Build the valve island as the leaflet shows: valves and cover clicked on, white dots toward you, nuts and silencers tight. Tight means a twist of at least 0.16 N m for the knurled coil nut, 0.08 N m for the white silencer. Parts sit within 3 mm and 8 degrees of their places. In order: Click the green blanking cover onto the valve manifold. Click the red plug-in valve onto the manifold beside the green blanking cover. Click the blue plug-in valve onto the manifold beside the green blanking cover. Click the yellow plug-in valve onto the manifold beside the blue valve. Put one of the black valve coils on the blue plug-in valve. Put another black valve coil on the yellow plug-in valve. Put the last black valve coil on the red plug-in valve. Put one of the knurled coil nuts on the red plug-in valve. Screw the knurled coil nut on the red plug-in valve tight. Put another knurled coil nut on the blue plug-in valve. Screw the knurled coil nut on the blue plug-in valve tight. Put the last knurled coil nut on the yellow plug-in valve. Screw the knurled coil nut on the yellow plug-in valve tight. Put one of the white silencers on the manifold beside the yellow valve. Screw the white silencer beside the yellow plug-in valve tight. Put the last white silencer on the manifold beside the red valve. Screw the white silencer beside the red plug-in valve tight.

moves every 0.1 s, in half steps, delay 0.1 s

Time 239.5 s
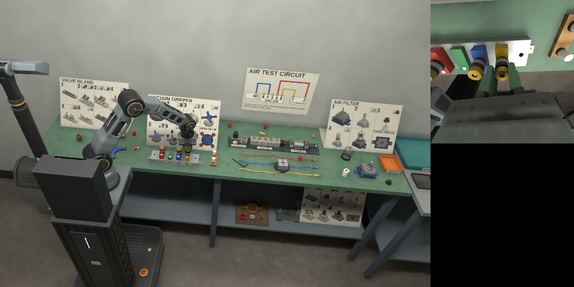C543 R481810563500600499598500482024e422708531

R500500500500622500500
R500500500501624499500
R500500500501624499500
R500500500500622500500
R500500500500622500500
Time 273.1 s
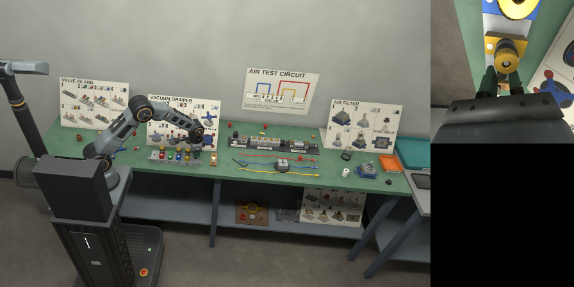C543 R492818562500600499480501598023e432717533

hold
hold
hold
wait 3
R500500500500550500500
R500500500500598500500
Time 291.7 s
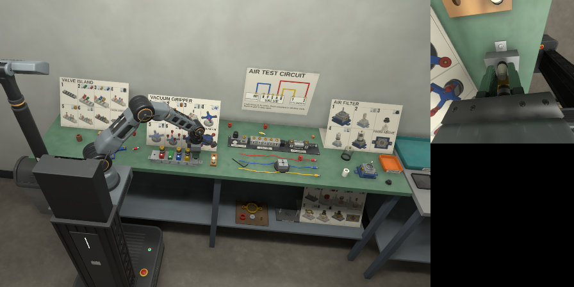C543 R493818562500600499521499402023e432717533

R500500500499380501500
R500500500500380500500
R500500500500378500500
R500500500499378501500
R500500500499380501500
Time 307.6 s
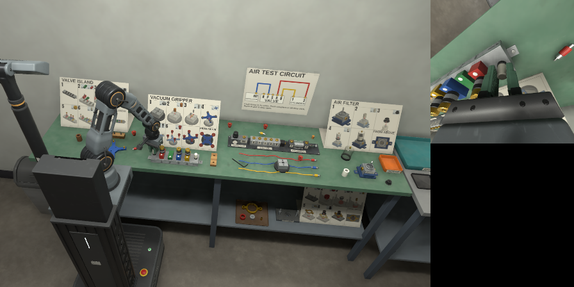C543 R434818568499600499410500543023e401698532

R500500500500462500500
R497500500500414500500
R497500500500386500500
R500500500500378500500
R501500499500378500500
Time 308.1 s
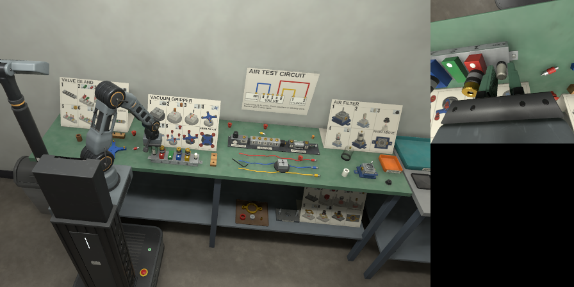C543 R433818568500600499402500483023e401698532

R500500500500378500500
R500500500500378500500
R500500500499378501500
R500500500499378501500
R500500500501376501500
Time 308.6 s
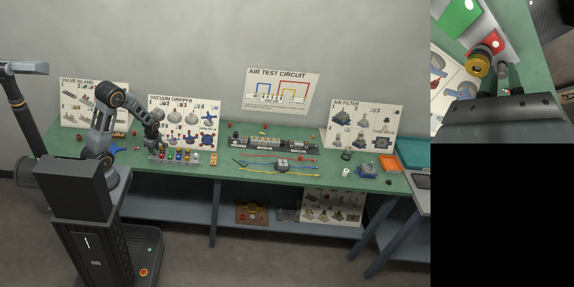C543 R433818568500600499471499404023e401698532

R500500500501378501500
R500500500500378500500
R500500500500378500500
R500500500500378500500
R500500500500378500500
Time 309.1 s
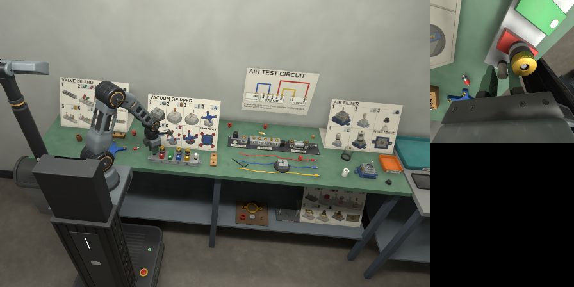C543 R433818568500600499573500432023e401698532

R500500500500378500500
R500500500499376501500
R500500500499376501500
R500500500500378500500
R500500500500378500500
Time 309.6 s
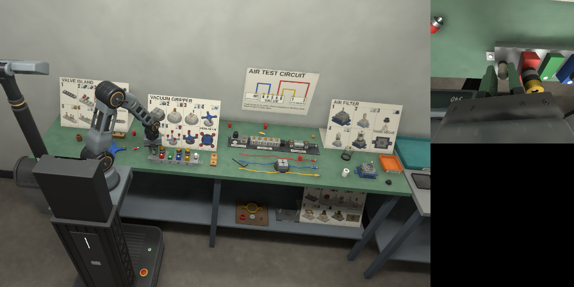C543 R433818568499600499594501535023e401698532

R500500500500378500500
R501500501501378501500
R500500500501378501500
R500500500500378500500
R500500500500376500500
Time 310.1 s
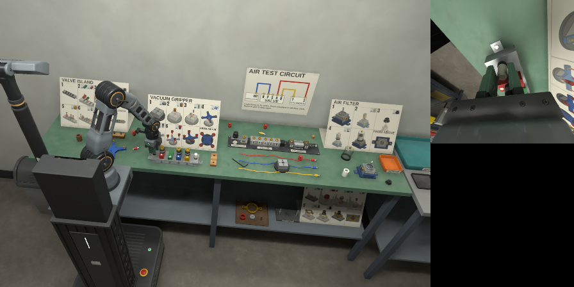C543 R433818568499600499511501599023e401698532

R503500500500380500486
R503500500500418500500
R500500500500464500500
R500500500
hold
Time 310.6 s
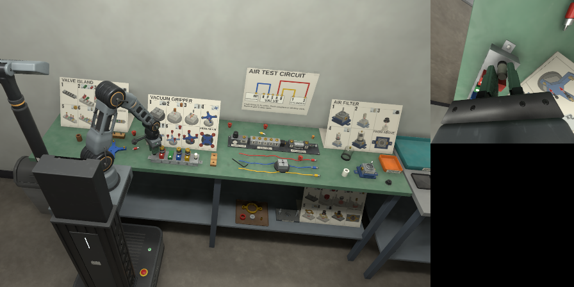C543 R434818568500600499444501583018e401699532

hold
hold
hold
R500500500500550500500
R500500500500600500500
R500500500500622500500
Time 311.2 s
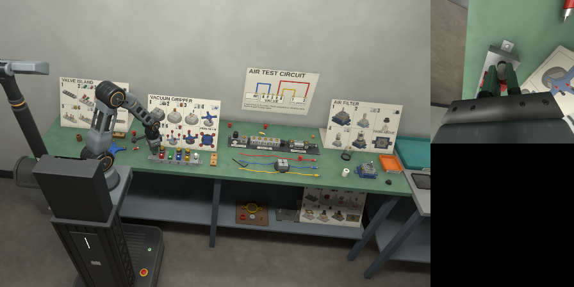C543 R434818568500600499475501597017e401699532

R500500500500622500500
R500500500500622500500
R500500500499622499500
R500500500499622499500
R500500500500622500500
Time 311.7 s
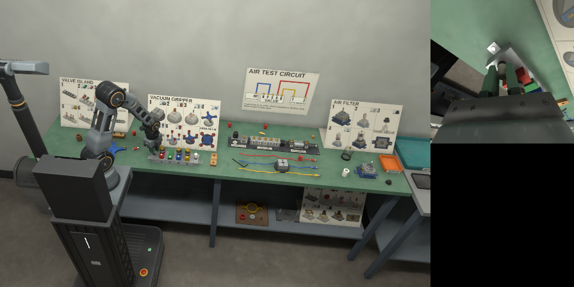C543 R434818568500600499575501566017e401699532

R500500500500624500500
R500500500499624499500
R500500500499622499500
R500500500500622500500
R500500500500622500500
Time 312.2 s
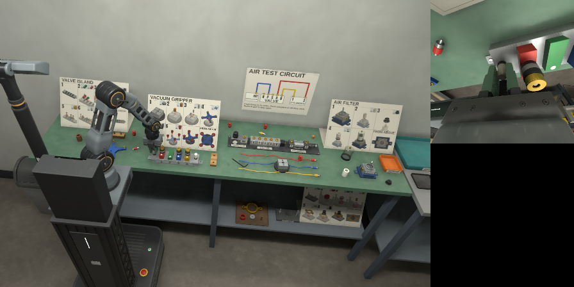C543 R434818568499600499593500462017e402699532

R500500500499624499500
R500500500499624499500
R500500500499622499500
R500500500500622500500
R500500500499622499500
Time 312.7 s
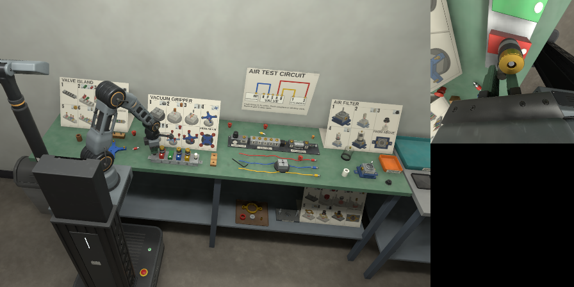C543 R434818568499600499507499400017e402699532

R500500500499624499500
R500500500499624499500
R500500500499624499500
R500500500499622499500
R500500500499622499500
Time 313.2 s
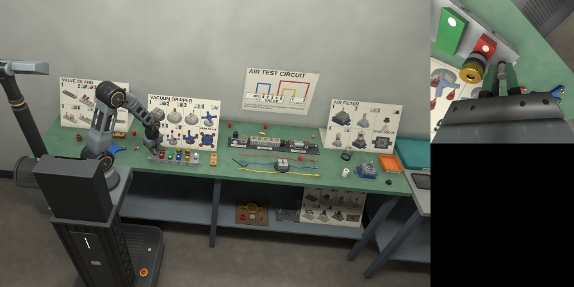C543 R434818568499600499414499449017e402699532

R500500500500622500500
R500500500501622499500
R500500500499616499515
R500500500499574499506
R500500500500528500500
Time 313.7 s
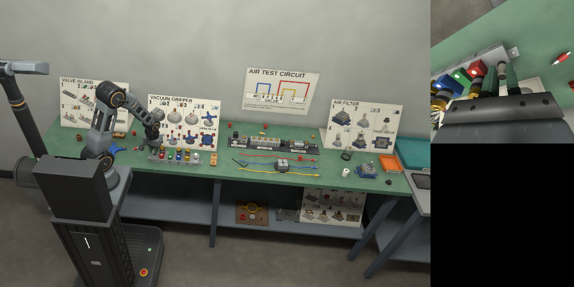C543 R434818568499600499410500543023e402699532

hold
R500500500500500500500
R500500500
hold
hold
R500500500500450500500
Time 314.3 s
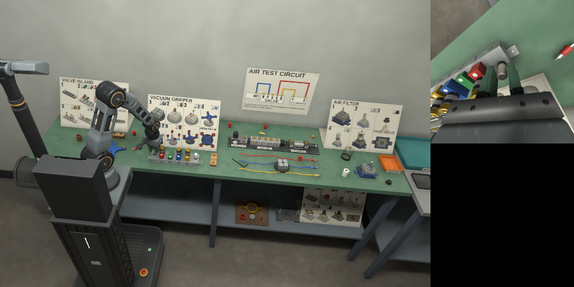C543 R434818568499600499411500545023e402699532

R499500501500402500500
R497500500500380500500
R499500499500378500500
R501500499501376501500
R500500500501376501500
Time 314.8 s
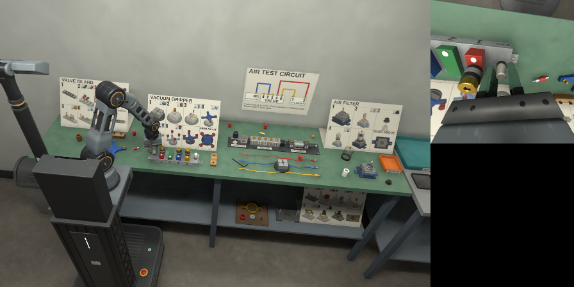C543 R433818568500600499405500469023e401699532

R500500500500378500500
R500500500500378500500
R500500500499378501500
R500500500499378501500
R500500500500378500500
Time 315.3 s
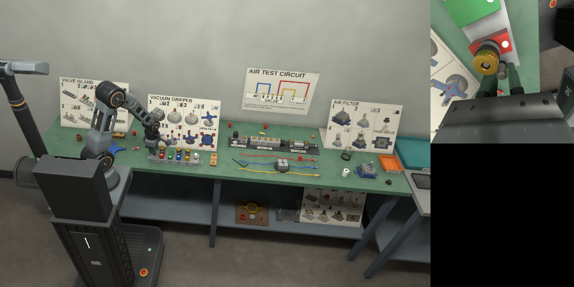C543 R433818568500600499496499400023e402699532

R500500500501378501500
R500500500500378500500
R500500500500376500500
R500500500500376500500
R500500500500378500500
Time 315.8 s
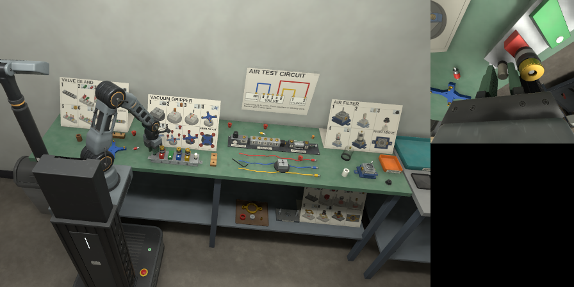C543 R433818568500600499588500452023e401699532

R500500500500378500500
R500498500499378501500
R500498500499378501500
R501500501500378500500
R500502500501376501500
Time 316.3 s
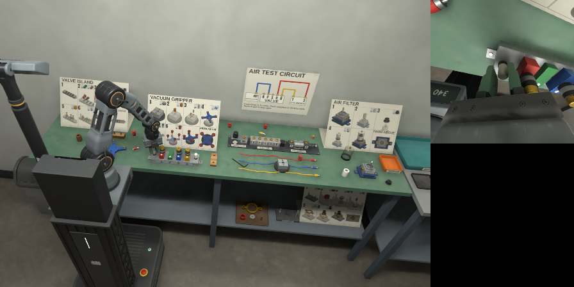C543 R433818568500600499582501557023e401699532

R500500500500378500500
R500500500500378500500
R500500500500378500500
R501500499500378500500
R503500500500386500486
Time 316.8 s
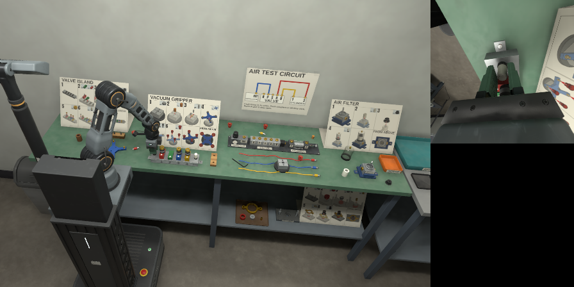C543 R433818568500600499486501599023e401699532

R501500501500426500500
R500500500500470500500
hold
hold
hold
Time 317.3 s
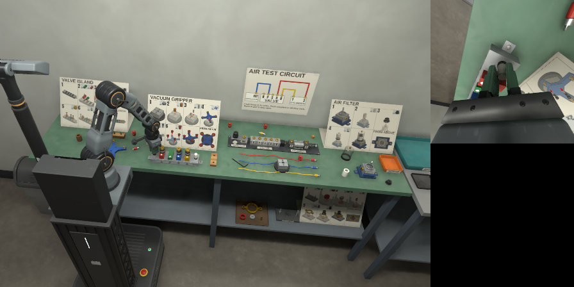C543 R434818568500600499445501583017e402699532

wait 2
R500500500500550500500
R500500500500600500500
R500500500500622500500
R500500500500622500500
R500500500500622500500
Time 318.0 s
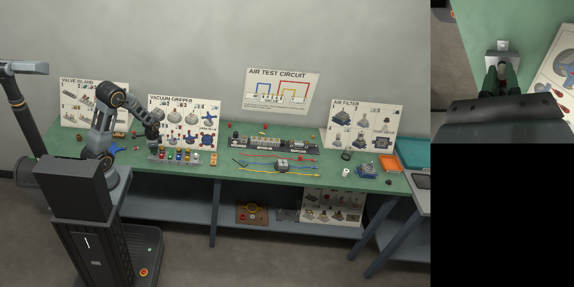C543 R434818568500600499509501600017e402699532

R500500500500622500500
R500500500500622500500
R500500500500622500500
R500500500499622499500
R500500500499622499500
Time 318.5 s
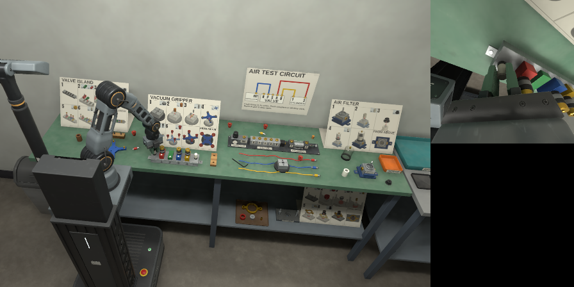C543 R434818568499600499593501537017e402699532

R500500500499622499500
R500500500500622500500
R500500500500622500500
R500500500499624499500
R500500500499624499500
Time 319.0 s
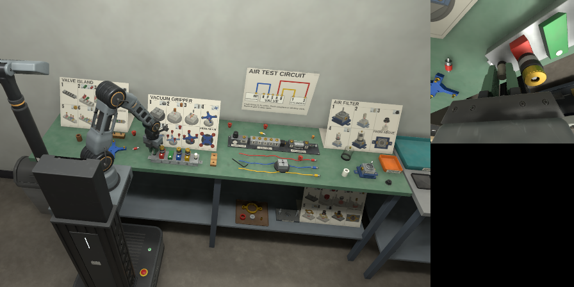C543 R434818568499600499582500443017e402699532

R500500500499622499500
R500500500499622499500
R500500500499622499500
R500500500499622499500
R500500500499622499500
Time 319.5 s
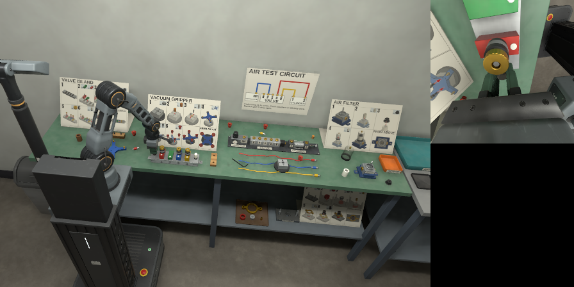C543 R434818568499600499474499403017e402699532

R500500500499622499500
R500500500500622500500
R500500500500622500500
R500500500499622499500
R500500500499622499500
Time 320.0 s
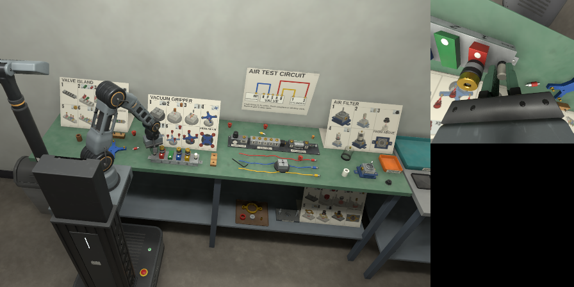C543 R434818568499600499402499480017e402699532

R500500500499614499515
R500500500500574500506
R500500500500530500500
hold
hold
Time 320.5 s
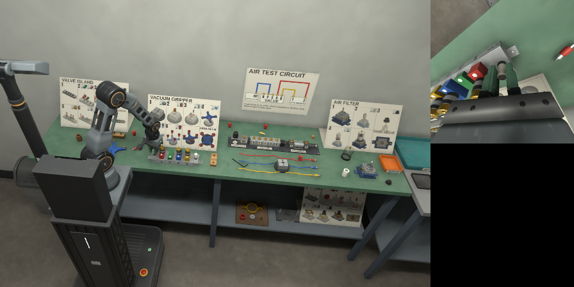C543 R434818568499600499410500545020e402699532

hold
hold
hold
R500500500500450500500
R499498499500400500500
R497498500500378500500
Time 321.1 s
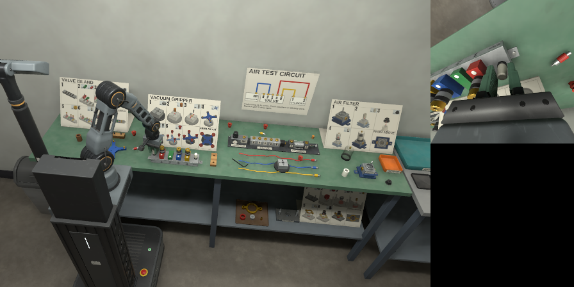C543 R434818568499600499402500522023e402699532

R500500500500378500500
R500500500500378500500
R500500500500378500500
R500500500501378501500
R500500500499378501500
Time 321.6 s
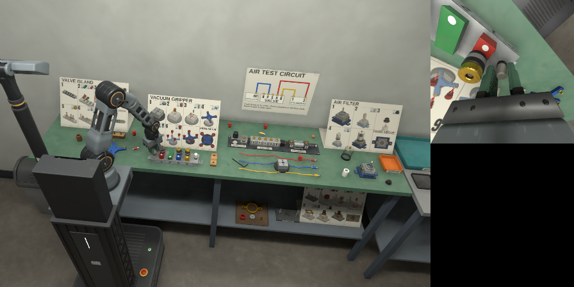C543 R433818568500600499445499416023e402699532

R500500500499378501500
R500500500500376500500
R500500500501378501500
R500500500500378500500
R500500500500378500500
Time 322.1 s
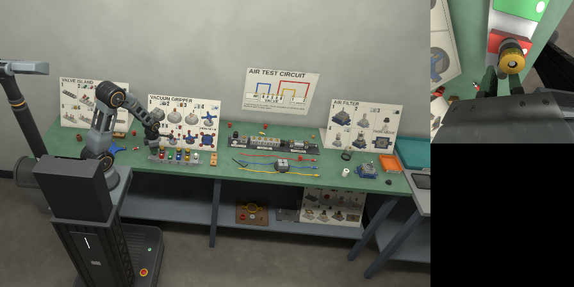C543 R433818568500600499550499413023e402699532

R500500500500376500500
R500500500499378501500
R500500500499378501500
R500500500500378500500
R500500500501378501500
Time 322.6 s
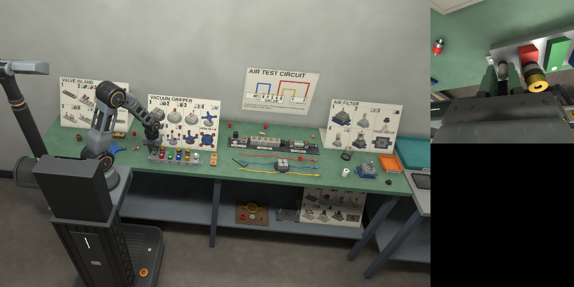C543 R433818568500600499600500506023e402699532

R500500500500378500500
R500500500500378500500
R500500500500376500500
R500500500500378500500
R500500500500378500500
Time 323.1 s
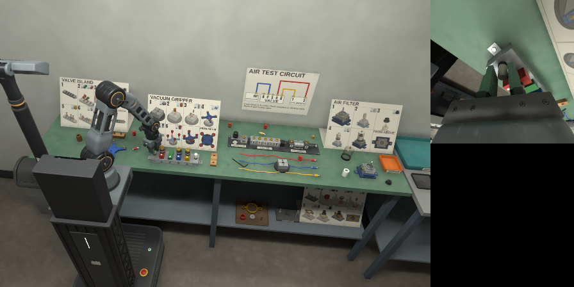C543 R433818568500600499539501592023e402699532

R500500500499378501500
R501500499499376501500
R503500500501386501486
R503500500501428501500
R500500500500472500500
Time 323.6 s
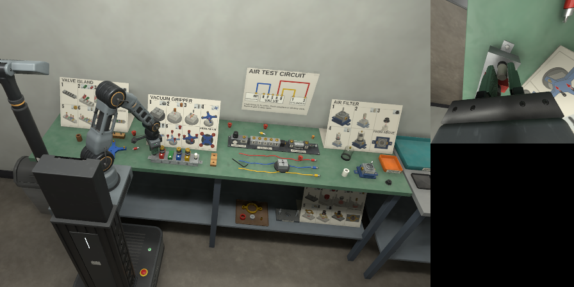C543 R434818568499600499446500584023e402699532

hold
hold
hold
hold
hold
R500498500500548500500
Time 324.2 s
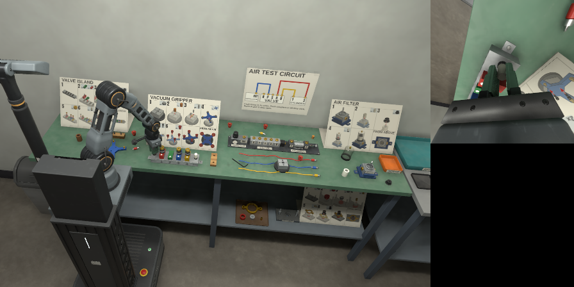C543 R434818568500600499444501583017e402699532

R500498500500598500500
R500498500500620500500
R500498500499622499500
R500498500499624499500
R500498500499624499500
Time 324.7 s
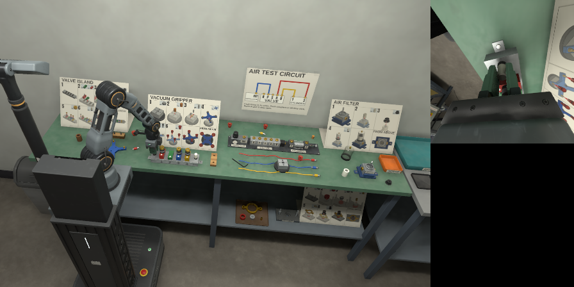C543 R434818568499600499540501592017e402699532

R500500500499622499500
R500500500499622499500
R500500500499622499500
R500500500500622500500
R500500500500622500500
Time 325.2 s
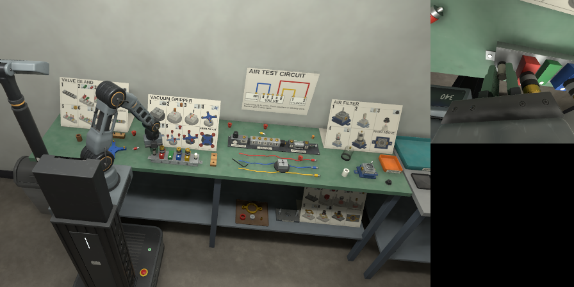C543 R434818568499600499600501506017e402699532

R500498500499624499500
R500498500499624499500
R500500500499622499500
R500500500500622500500
R500500500500622500500
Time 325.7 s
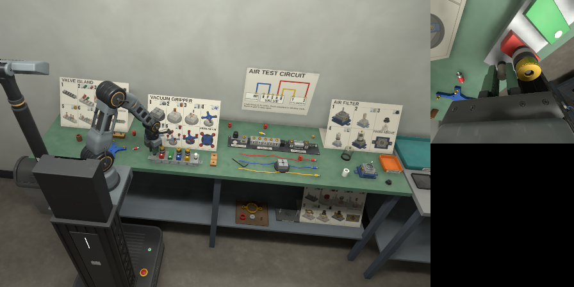C543 R434818568499600499549500413017e402699532

R500500500499622499500
R500498500499624499500
R500498500499624499500
R500500500499622499500
R500500500499622499500
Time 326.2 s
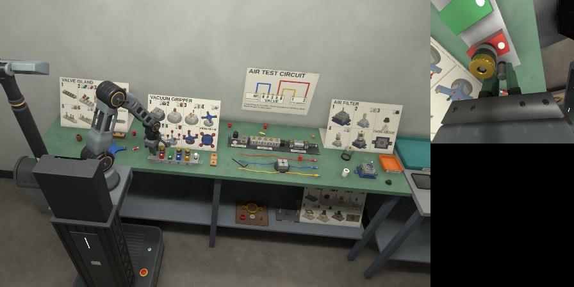C543 R434818568499600499444499417017e402699532

R500500500499622499500
R500500500499624499500
R500498500499624499500
R500498500500622500500
R500498500500614500515
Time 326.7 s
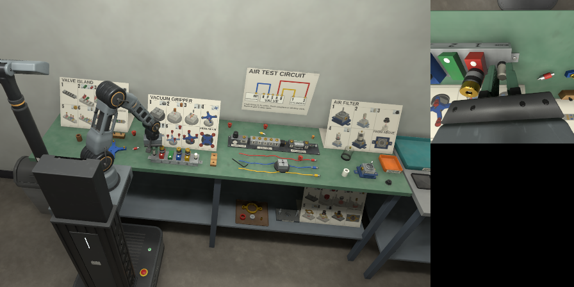C543 R434819568499600499400499502017e402699532

R500498500499574499506
hold
R500498500500504500500
R500500500
hold
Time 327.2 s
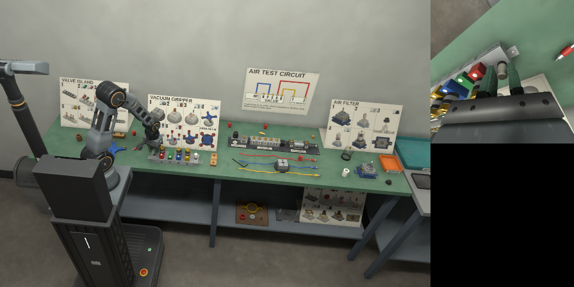C543 R434818568499600499410500544023e402699532

hold
hold
R500500500500450500500
R499500501500402500500
R497500500500380500500
R499500499500378500500
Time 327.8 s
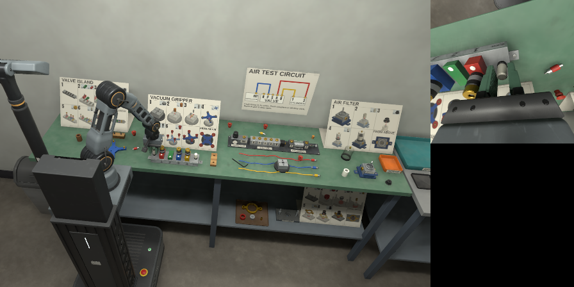C543 R433818568500600499400500490023e402699532

R500500500500376500500
R500500500501376501500
R500500500500378503500
R501498499499378501500
R500500500500378500500
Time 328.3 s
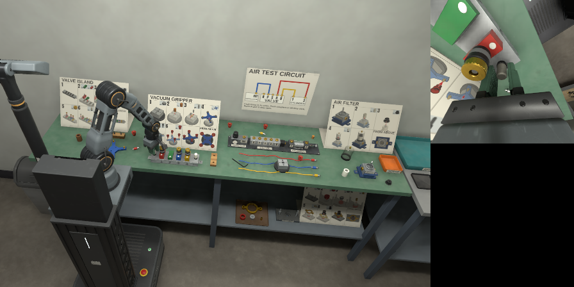C543 R434818568499600499464499407023e402699532

R500500500500378500500
R500500500500378500500
R500500500500378500500
R500500500501378501500
R500500500499376501500
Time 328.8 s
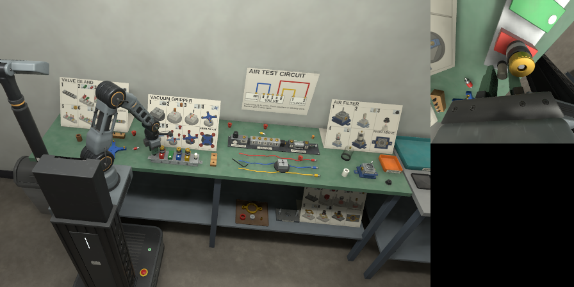C543 R433818568500600499568500426023e402699532

R500500500499376501500
R500500500500378500500
R500500500501378501500
R500500500500378500500
R500500500500378500500
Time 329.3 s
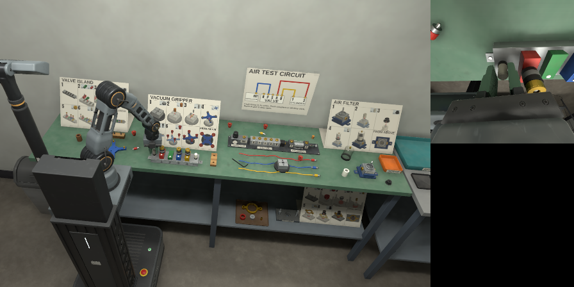C543 R433819568500600499596501528023e402699532

R500500500500378500500
R500500500500378500500
R500500500500378500500
R500500500500378500500
R500498500499376501500
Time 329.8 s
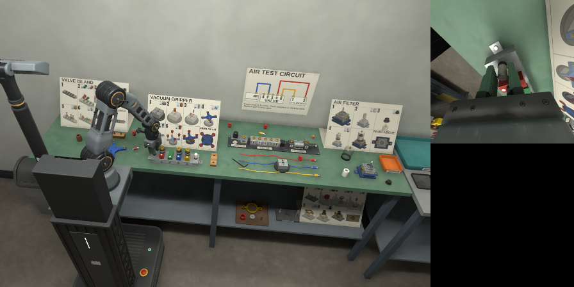C543 R433819568500600499518501598023e402699532

R500498500499376501500
R503500500501386501486
R503500500501428501500
R500500500500472500500
hold
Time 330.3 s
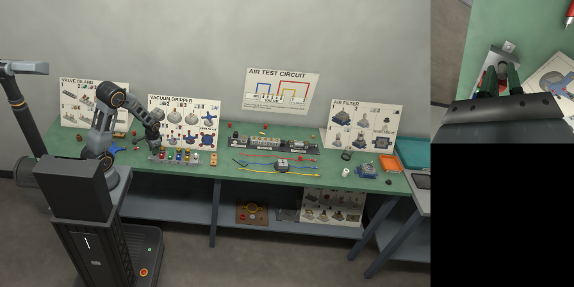C543 R434818568499600499444501583017e402699532

R500500500
hold
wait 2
R500500500500546500500
R500500500500592500500
R500500500500612500500
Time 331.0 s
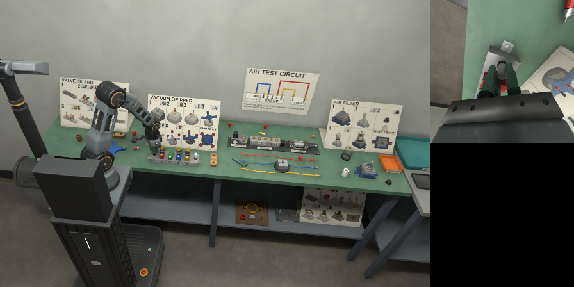C543 R434818568499600499473501596017e402699532

R500500500499614499500
R500500500499614499500
R500500500499614499500
R500500500500614500500
R500500500499614499500
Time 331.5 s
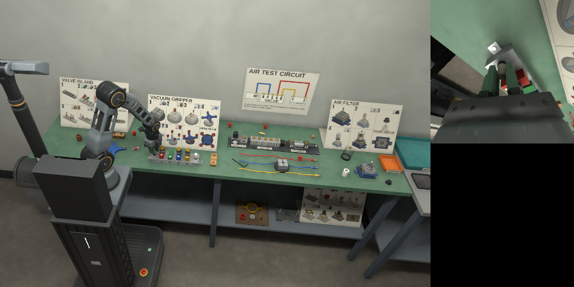C543 R434818568499600499561501579017e402699532

R500500500499614499500
R500500500500614500500
R500500500500614500500
R500500500499614499500
R500500500499614499500
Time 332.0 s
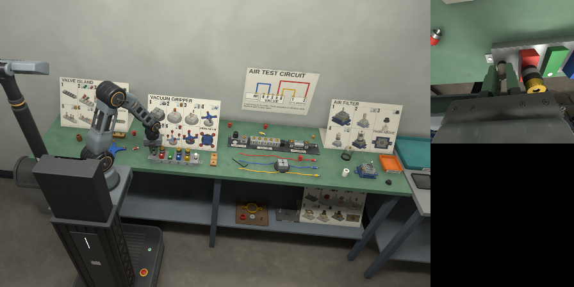C543 R434818568499600499598500478017e402699532

R500500500500614500500
R500500500500614500500
R500500500499614499500
R500500500499616499500
R500500500499614499500
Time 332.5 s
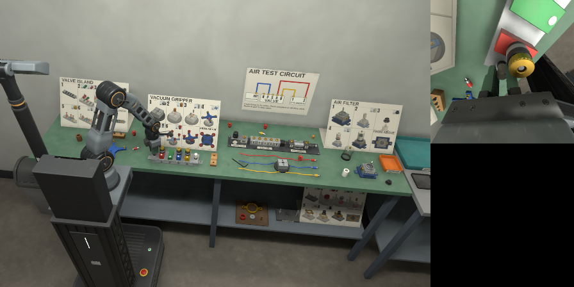C543 R434818568499600499531499405017e402699532

R500500500499614499500
R500500500499614499500
R500500500499614499500
R500500500499614499500
R500500500499614499500
